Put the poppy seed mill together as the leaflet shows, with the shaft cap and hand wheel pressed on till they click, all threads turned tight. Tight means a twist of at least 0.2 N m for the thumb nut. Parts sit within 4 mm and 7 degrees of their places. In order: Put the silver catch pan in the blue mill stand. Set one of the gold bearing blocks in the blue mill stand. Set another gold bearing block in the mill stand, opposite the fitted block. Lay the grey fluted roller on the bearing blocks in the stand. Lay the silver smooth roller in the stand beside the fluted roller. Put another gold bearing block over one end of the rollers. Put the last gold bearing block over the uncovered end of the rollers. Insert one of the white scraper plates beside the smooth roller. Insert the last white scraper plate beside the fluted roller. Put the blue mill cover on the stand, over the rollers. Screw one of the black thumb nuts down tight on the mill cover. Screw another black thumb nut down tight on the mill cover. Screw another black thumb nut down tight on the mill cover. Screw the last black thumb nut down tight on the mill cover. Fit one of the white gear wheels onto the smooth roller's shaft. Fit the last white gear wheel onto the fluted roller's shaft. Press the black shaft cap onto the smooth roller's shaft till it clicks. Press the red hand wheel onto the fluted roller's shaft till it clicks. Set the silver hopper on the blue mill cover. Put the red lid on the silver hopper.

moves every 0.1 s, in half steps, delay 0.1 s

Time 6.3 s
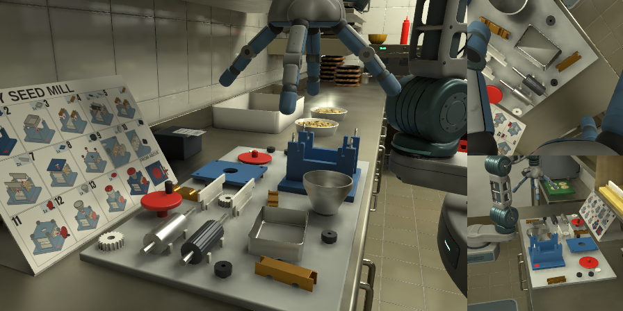C516 R523516390500600500463500407160t500407658i624500638m500593658r376500638e588459419

R483556496495492497500e482502510
R479580496494488498500e477504516
R481598500496484499500e477506514
R488612504499484502500e477512509
R495618508501484503500e484516506
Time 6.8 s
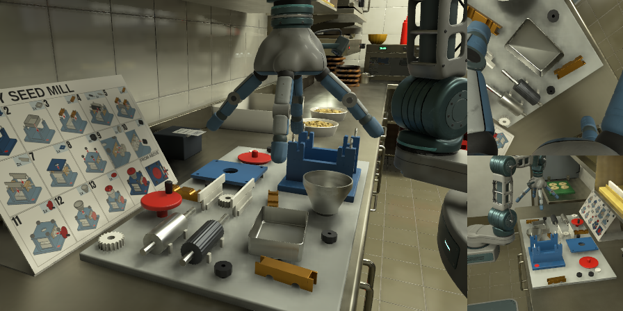C516 R519538390503600497474498404160t500407658i624500638m500593658r376500638e582461421

R502608516502484504500e489516502
R508590517504486505500e497514501
R508564513504490505500e498514499
R506534509502494504500
R501510503
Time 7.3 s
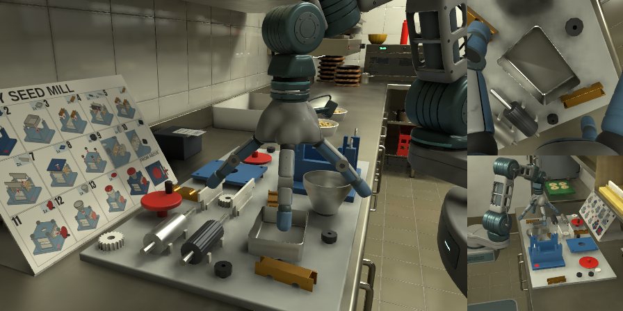C516 R520559393501600500484500401160t500407658i624500638m500593658r376500638e579464421

R500502500
hold
hold
Rt500509500m500491500
Rt500512500m500488500
Rt500511500m500489500
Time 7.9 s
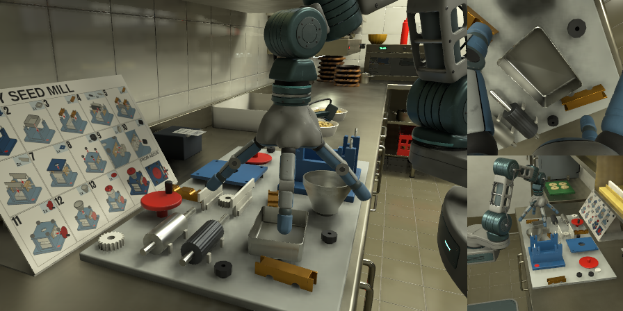C516 R520559393500600500484500401159t500412658i624500638m500589658r376500638e580464421

Rt500505501i499500501m500491502r501500501
Rt500501500i501500500m500499500r499500500
Rt500508501i499500502m500488502r501500502
Rt500521501i495500505m500470501r505500504
Rt500500499i499500500m500502498r500500499
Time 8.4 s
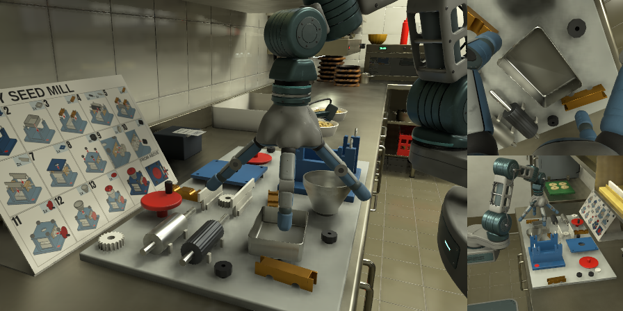C516 R520559393500600500484500401124t500427659i623500639m500571660r377500639e580464421

R500502500i501500499m500509497r499500499
R500508500m500517497
R500520500t500495499i502500498
R501536498
R503546499
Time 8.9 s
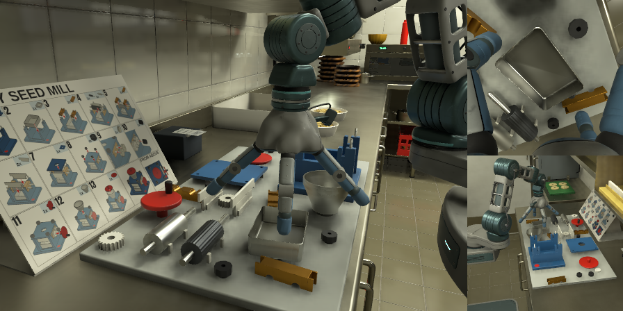C516 R520564393500600500484500401140t500420657i624500638m500579657r376500638e578465420

R500544500
R500536500
R500522500
R500512500
hold
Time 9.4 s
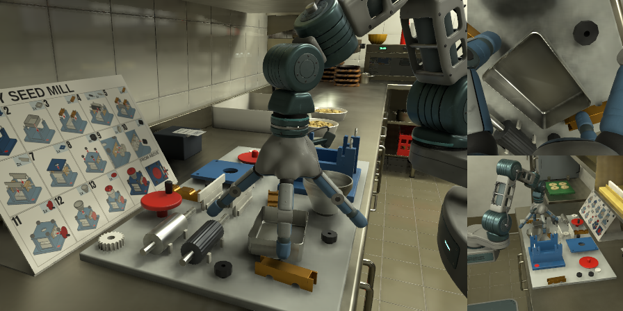C516 R520572393500600500484500401140t500420657i624500638m500579657r376500638e575467419

hold
hold
Rt500506500m500495500
hold
Rm500495500
Rt500506500m500495500
